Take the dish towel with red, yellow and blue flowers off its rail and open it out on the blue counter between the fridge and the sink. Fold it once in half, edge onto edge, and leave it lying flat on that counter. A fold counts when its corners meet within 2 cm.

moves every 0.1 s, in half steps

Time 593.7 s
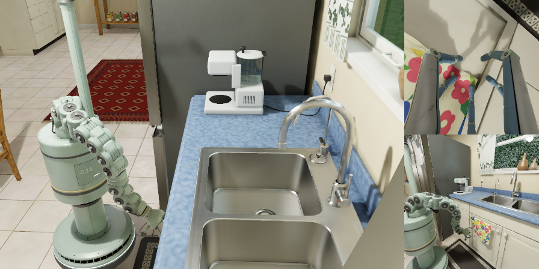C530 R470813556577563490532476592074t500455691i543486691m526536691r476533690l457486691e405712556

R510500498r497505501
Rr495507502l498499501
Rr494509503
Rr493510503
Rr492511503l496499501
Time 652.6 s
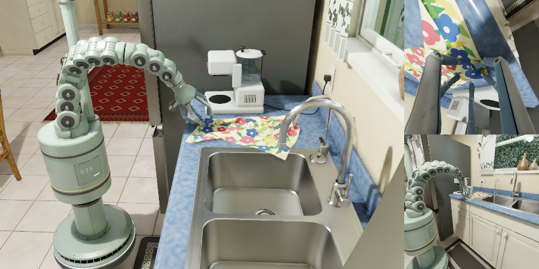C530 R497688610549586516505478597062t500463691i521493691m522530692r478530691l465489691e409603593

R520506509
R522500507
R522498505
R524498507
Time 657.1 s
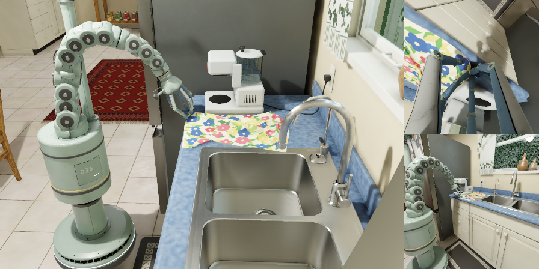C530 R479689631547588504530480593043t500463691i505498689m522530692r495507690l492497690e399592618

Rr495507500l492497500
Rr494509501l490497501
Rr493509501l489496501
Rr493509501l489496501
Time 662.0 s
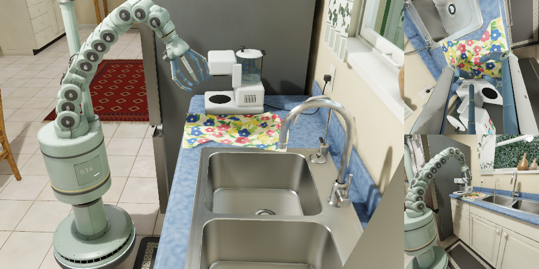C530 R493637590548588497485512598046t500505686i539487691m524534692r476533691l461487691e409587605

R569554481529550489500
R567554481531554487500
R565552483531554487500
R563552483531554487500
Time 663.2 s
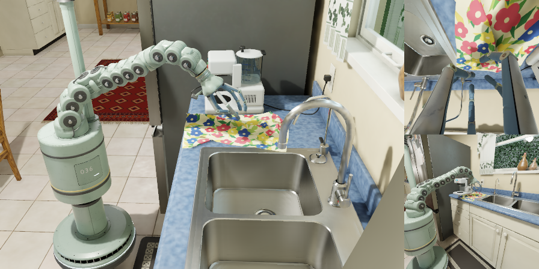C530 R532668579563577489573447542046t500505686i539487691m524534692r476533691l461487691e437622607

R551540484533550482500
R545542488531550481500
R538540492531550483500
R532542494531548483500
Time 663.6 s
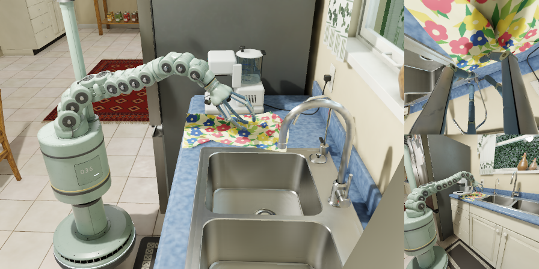C530 R542676575566573482574433500046t500505686i539487691m524534692r476533691l461487691e443633608

R522542493523536487500
R512544495514522493500
R510546498
R506542498
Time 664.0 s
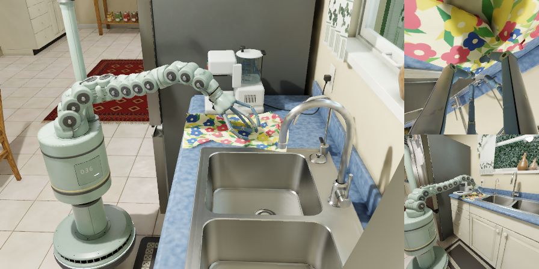C530 R545686574567571479568430479046t500505686i539487691m524534692r476533691l461487691e445641609

R502528498
R500510500
hold
hold
hold
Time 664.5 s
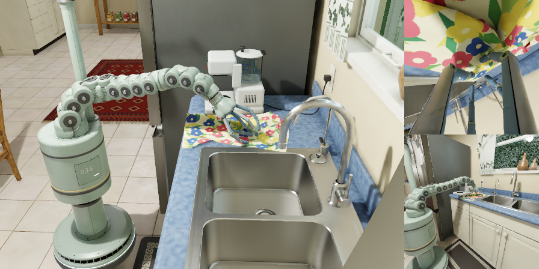C530 R545689574567571479568430479046t500505686i539487691m524534692r476533691l461487691e445642610

R500506500
R500512500
R500510500
hold
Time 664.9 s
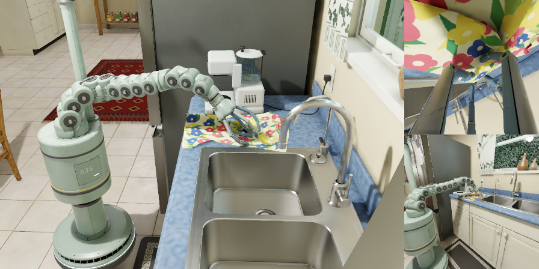C530 R546691574567571479568430479046t500505686i539487691m524534692r476533691l461487691e445643610

hold
hold
R500506500
R500508500
R500506500
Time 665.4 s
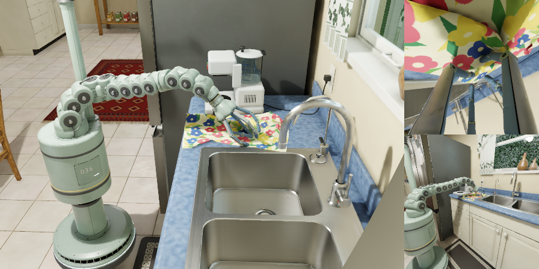C530 R546691574567571479568429479046t500505686i539487691m524534692r476533691l461487691e445643610

R500504500500502500500i501500501l499500501
Ri502499502
R500506500500500500500i503499502l499500502
Ri504499501l499500501
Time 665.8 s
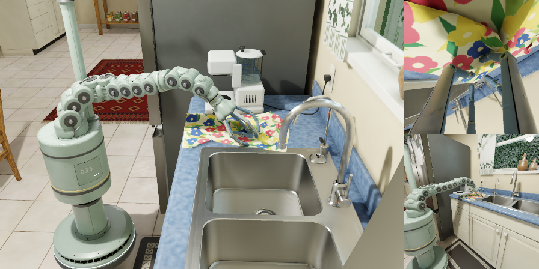C530 R546691574568570479567429479046t500505686i539487692m524534692r476533691l461487692e444643610

Rl498499501
R500508500i505498500l497499500
R500510500
R500512500
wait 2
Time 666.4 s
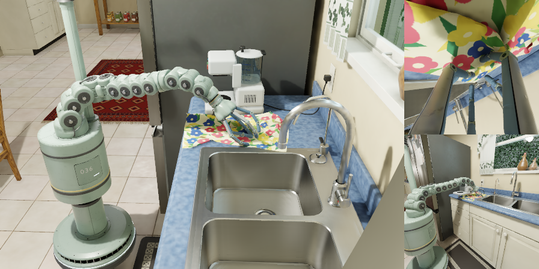C530 R546691574568570479567429479046t500505686i540487691m524534692r476533691l462487691e444643610

R506508498500494502500
R512506495500486502500
R517506489500482500500
R519506489500480498500
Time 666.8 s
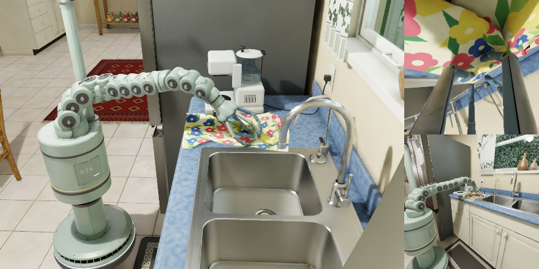C530 R548691573570570485569429485046t500505686i541487691m524534692r476533691l460487692e445641605

R519506487500480498500
R521506487500478498500i497501500l501500500
R525506487498478496500i494502500l502501499
R523506485498480496500i492503500
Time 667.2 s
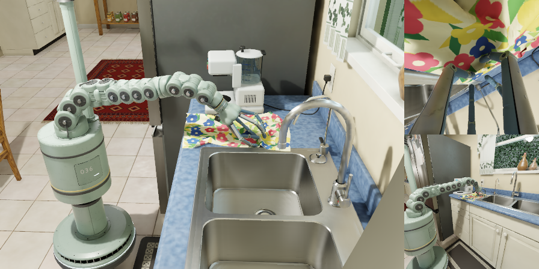C530 R553691572572569495569427496046t500505686i537488691m524534692r476533691l463488691e447644595

R514504491500486498500l499500500
Ri500500501l496499501
R500502498i506498500
Ri512496500
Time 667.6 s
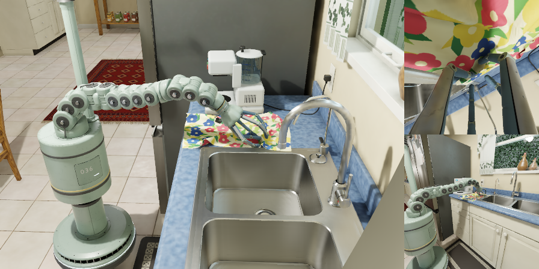C530 R554691571573569498569427498046t500505686i535488691m524534692r476533691l465488691e448647590

Ri513496500
Ri514495501
R502504498i512496502l493498502
Ri508497502l489497502
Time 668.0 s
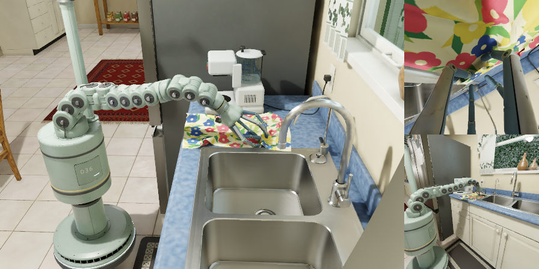C530 R554691571573568498568427498046t500505686i544486691m524534692r476533691l464488691e448647589

Ri503499503l486496502
Ri499500503l484495502
Ri495502502l484495501
Ri493502500
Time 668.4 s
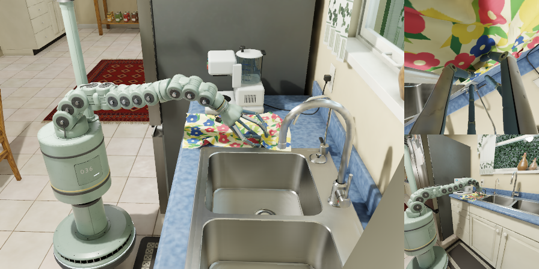C530 R554691572573568499568427498046t500505686i540487693m524534692r476533691l461487692e448646590

R500508492i492503498
Ri498501498
Ri501500498
Ri504499499l485495501
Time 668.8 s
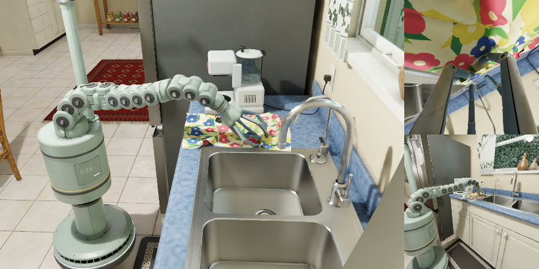C530 R554691572573568498568427499046t500505686i536488691m524534692r476533691l462487691e448647590

Ri503499500
Ri503499501
R500506492500500498500
R506506490500496496500
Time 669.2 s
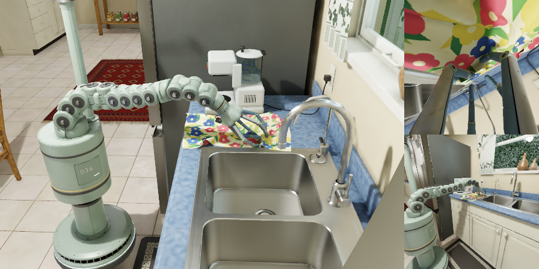C530 R554691572574568499568426499046t500505686i539487691m524534692r476533691l461487691e448647590

R513506487500494492500
R517506483500492490500i502499501l486496502
R515506485500492492500i503499501l487496502
R509506484500494494500i504499501
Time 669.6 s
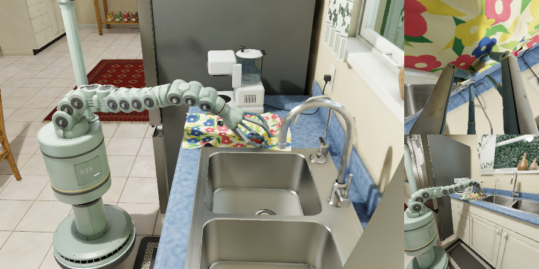C530 R557691571577564503564423502046t500505686i540487692m524534692r476533691l464488691e448650586

Ri504499500l485495502
Rl483495502
R500506492i503499500
Ri501500500l483495502
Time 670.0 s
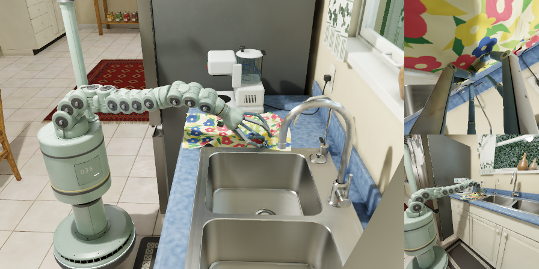C530 R557691571578563504563422502046t500505686i541487691m524534692r476533691l464488691e448651585

R498506492
hold
Ri498501500l495498501
Rl493498501e498478496
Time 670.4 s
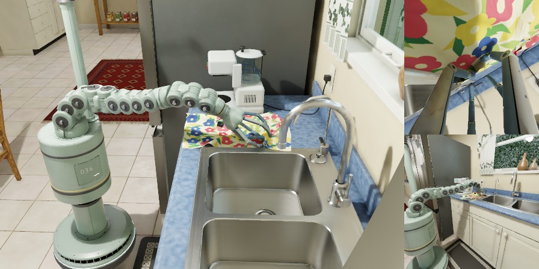C530 R557691571578563504563422503046t500505686i540487691m524534692r476533691l465489691e448652585

Rl490497502e496464494
R498504494l485495502e492466492
Rl483495502e495478488
Re497488488
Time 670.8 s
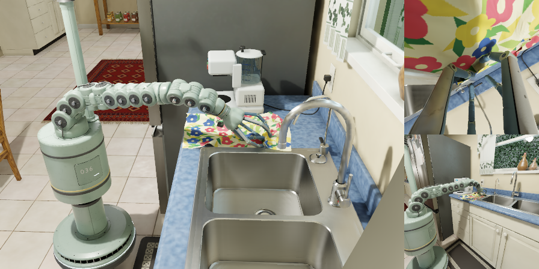C530 R557691571578563504563422503046t500505686i538488691m524534692r476533691l464488691e447645584

Ri501500501e497494484
Ri503499501l483495502
Re497506480
hold
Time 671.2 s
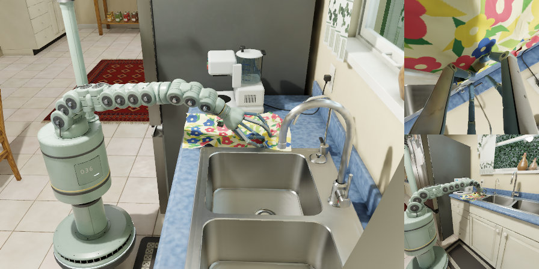C530 R557691571578563504563422503046t500505686i539487692m524534692r476533691l464488691e446644582

Ri504499500e499520480
Ri505498500e501530480
R499506488e499538482
Re503540486
